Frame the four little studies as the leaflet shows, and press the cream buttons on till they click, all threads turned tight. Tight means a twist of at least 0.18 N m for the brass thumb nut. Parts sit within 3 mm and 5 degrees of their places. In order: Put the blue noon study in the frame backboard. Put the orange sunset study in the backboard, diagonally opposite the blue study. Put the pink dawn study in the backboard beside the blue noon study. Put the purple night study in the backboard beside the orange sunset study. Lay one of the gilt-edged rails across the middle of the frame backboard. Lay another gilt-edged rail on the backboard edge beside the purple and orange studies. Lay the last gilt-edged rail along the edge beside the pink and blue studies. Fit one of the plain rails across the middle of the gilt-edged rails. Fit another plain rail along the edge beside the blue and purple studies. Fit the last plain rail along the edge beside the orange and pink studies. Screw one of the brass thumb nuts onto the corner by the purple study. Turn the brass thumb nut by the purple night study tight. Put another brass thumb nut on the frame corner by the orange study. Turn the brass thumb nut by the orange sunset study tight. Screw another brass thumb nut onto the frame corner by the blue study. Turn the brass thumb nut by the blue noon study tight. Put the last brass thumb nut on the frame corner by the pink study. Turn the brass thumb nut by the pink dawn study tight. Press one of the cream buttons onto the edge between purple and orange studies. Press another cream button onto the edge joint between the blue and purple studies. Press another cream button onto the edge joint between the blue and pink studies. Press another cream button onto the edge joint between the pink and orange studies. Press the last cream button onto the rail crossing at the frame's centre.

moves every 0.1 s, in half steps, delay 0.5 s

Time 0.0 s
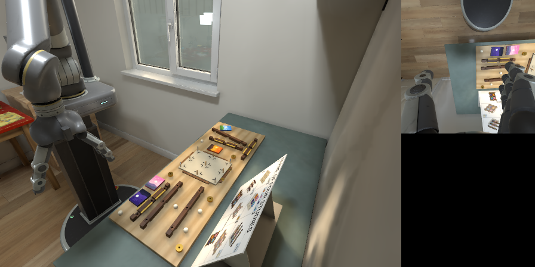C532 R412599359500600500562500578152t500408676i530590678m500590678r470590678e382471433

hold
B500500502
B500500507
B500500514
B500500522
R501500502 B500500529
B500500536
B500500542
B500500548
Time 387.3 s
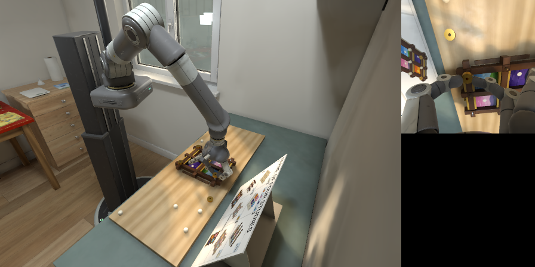C532 R518663419500600500427500568018t500477659i530626655m500518660r470626655e457516425

hold
R500502500
R500506500
R500506500
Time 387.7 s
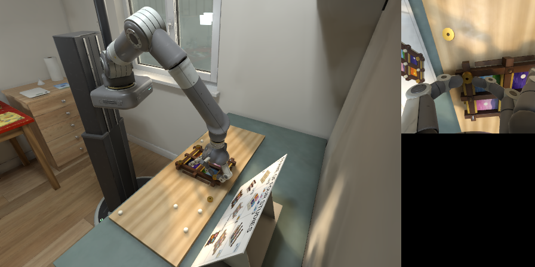C532 R518666419500600500427500568018t500477659i530626655m500518660r470626655e458518425

R500504500500504500500
R500504500500526500500
R501504502500556500500
R501504502500584500500
R501504502500602500500
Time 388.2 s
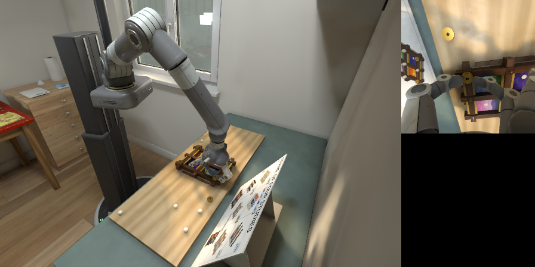C532 R518666419500600500427500568018t500477658i530626655m500518660r470626655e459518425

R501504502501608502500
R503504500501610502500
R503504500500610500500
R503504500500610500500
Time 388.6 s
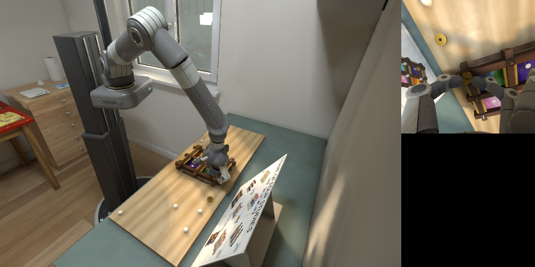C532 R518666419500600500449500586018t500477658i530626655m500518660r470626655e460518426

R503504500500610500500
R503504500500610500500
R502504499500610500500
R502504499500610500500
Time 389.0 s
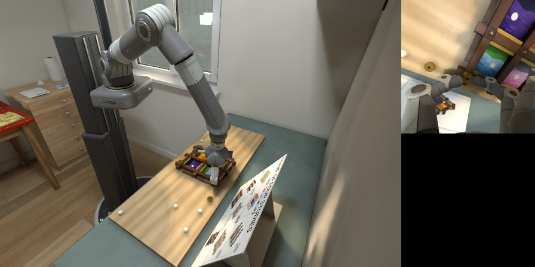C532 R519666419500600500528500596018t500477658i530626655m500518660r470626655e465515432

R502504499500610500500
R502504499500610500500
R502504499500610500500
R502504499500610500500
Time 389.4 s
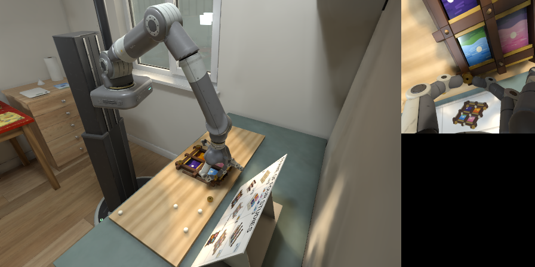C532 R519666419500600500590500543018t500477658i530626655m500518660r470626655e470514440

R502504499500610500500
R500504500498610501500
R500504500498610501500
R499504498500610500500
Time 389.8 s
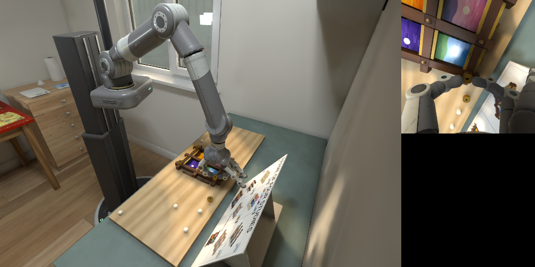C532 R519667419500600500593500462018t500477658i530626655m500518660r470626655e475513447

R499504498500610500500
R500504500498608501500
R498504501498610501500
R498504501500610500500
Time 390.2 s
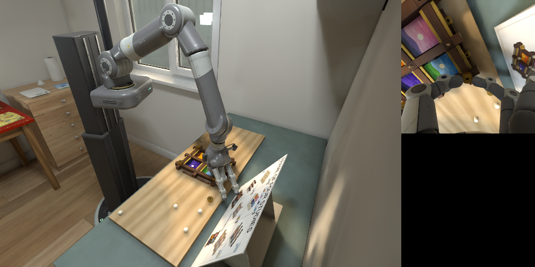C532 R518667418500600500534500406018t500477658i530626655m500518660r470626655e480514455

R498504501500610500500
R498504501500610500500
R500504503500610500500
R500504503501612502500
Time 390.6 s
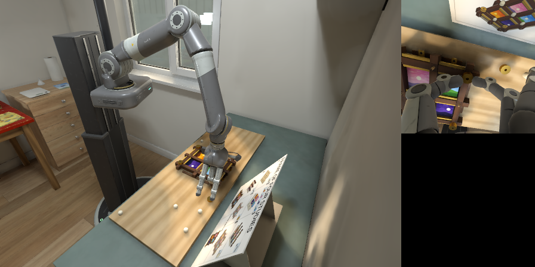C532 R518667419500600500453500412018t500477658i530626655m500518660r470626655e485517465

R501504502501610502500
R501504502500610500500
R501504502500610500500
R501504502500606500500
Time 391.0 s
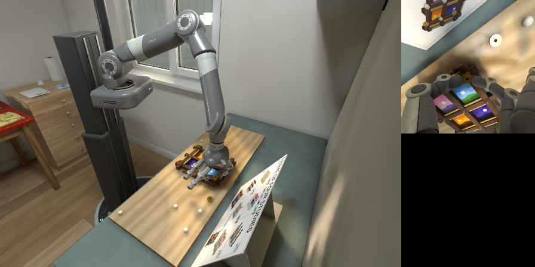C532 R518667419501600500403501475018t500477658i530626655m500518660r470626655e490521475

R501504502500592500500
R501504502500570500500
R501504502500540500500
hold
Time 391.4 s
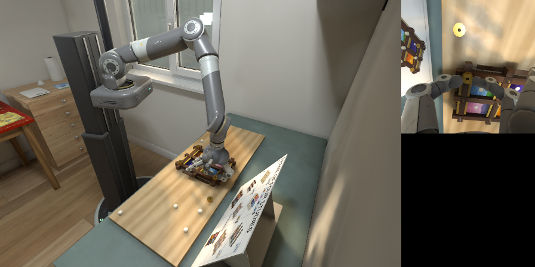C532 R518667419501600500417500556018t500477658i530626655m500518660r470626655e495528485

hold
Rt500513493m500481490
Rt500504498m500493497
Rt500499500m500501500
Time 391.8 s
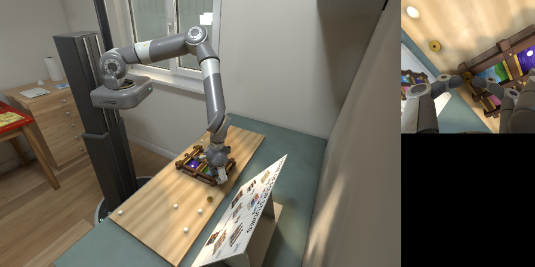C532 R518667419500600500464500593018t500477658i530626655m500518660r470626655e497535493

Rt500498500m500502500
Rt500496500m500504500
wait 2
Rt500500499r500499500
Rt500501500i500499501r500499501
Rt500502500
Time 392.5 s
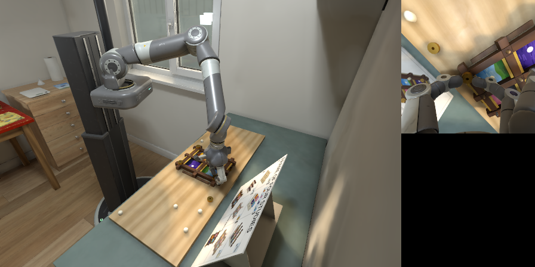C532 R518667419501600500467500594019t500477658i530626655m500519660r470626655e497535493

R500500500500496500500
R500500500500472500500i500499501r500499501
R500500500500444500500
R499500498500418500500
R500500500500400500500
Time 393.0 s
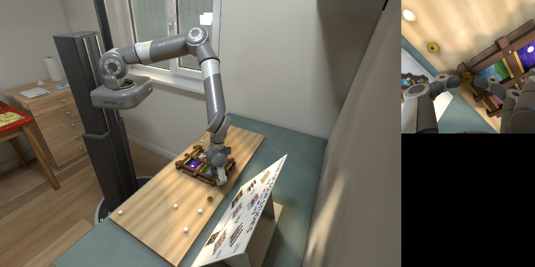C532 R518667419500600500467500594025t500474658i530626656m500522660r470626656e497536493

R500498500500394500500
R500498500500392500500
R500498500500390500500
R500500500500392500500
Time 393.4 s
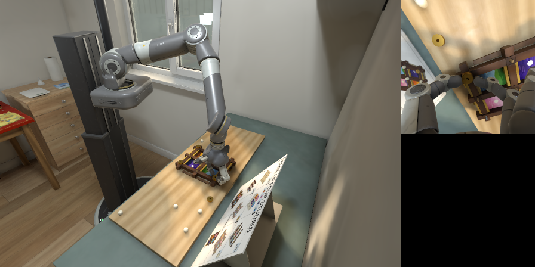C532 R518667419500600500440500580023t500475658i530625657m500522660r470625656e497533491

R500500500500392500500
R500500500500392500500
R500498500500392500500
R502498499500392500500
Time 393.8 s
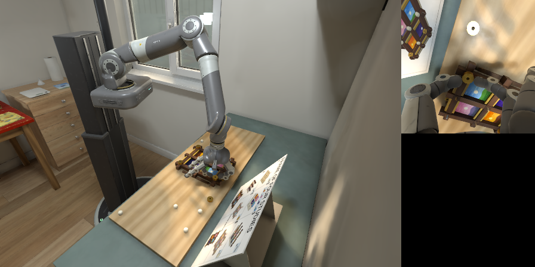C532 R518667419500600500401500511023t500475658i530625657m500522660r470625656e494526483

R500500500500392500500
R500500500500392500500
R499500498500394500500
R500500500501394502500
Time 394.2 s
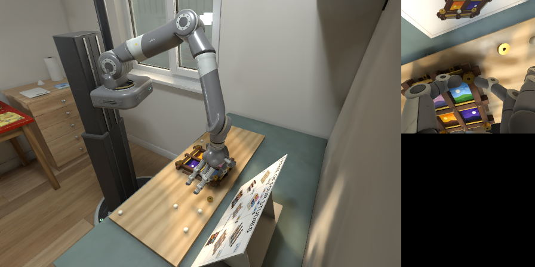C532 R518667419500600500426500433024t500475658i530625657m500522660r470625656e489520473

R500500500501392502500
R500500500500392500500
R499498498500392500500
R499498498500392500500
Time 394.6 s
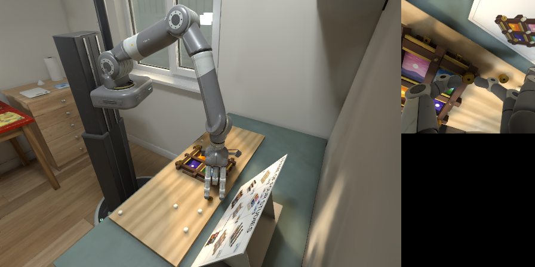C532 R518667419500600500500500400024t500476658i530625657m500522660r470625656e485516463

R500500500500392500500
R500500500501392502500
R500500500501394502500
R499500498500394500500
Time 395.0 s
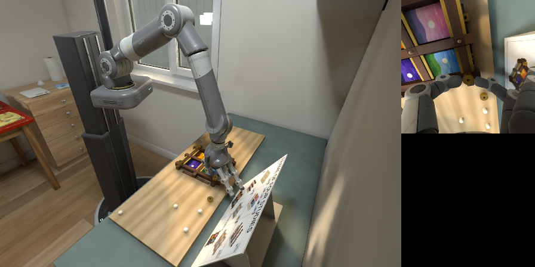C532 R518667419500600500574500433024t500476658i530625657m500522660r470625656e480514454

R499500498502394499500
R500500500500392500500
R500500500500392500500
R500500500500392500500
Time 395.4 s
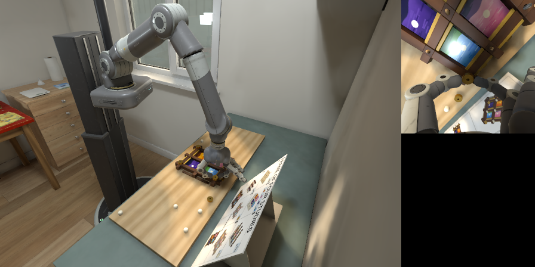C532 R518667419500600500599500510024t500476658i530625657m500522660r470625656e474513446

R499500498500394500500
R500500500501394502500
R500500500500392500500
R500500500500394500500
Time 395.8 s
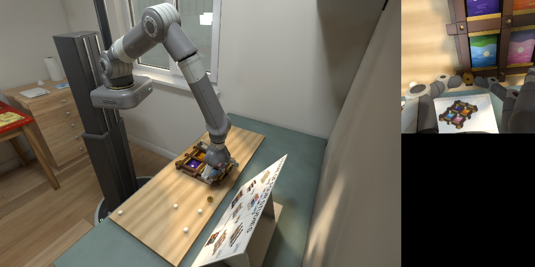C532 R518667419500600500559500581024t500476658i530625657m500522660r470625656e469514438

R498500501500410500500
R500500500500432500500
R500500500500462500500
hold
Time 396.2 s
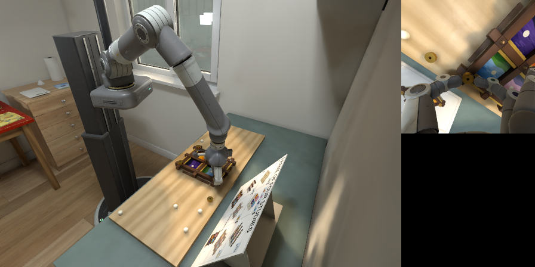C532 R518667419500600500481500598024t500476658i530625657m500522660r470625656e463516430

hold
Rt500504500m500495500
Rt500505500
Rm500495500
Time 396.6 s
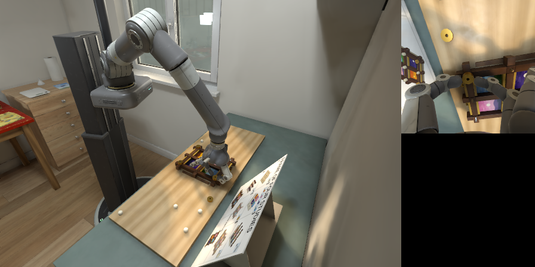C532 R518667419500600500427500569024t500476658i530625657m500522660r470625656e459519425

Rt500499500m500499499
Rt500504497i500498502m500490495r500496503
Rt500510494i500494505m500481489r500493506
Rt500511494i500492507r500493506
